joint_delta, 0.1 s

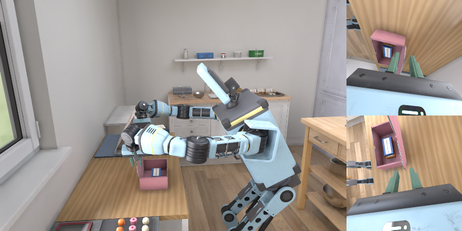R joints 113 27 -65 55 -74 91 -61, 653 -156 997, -4 58 -81, 100 2 -4, 29. L joints 125 33 -89 60 -66 86 -60, 644 212 994, -1 -41 -91, 100 3 -2, 28. Torso joints 382. Base. Camera 459 1387 1567, 0 -96 -27, -100 1 -3

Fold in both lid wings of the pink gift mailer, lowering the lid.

R478490494515489471507498 L476486497495493481501497 B500500500
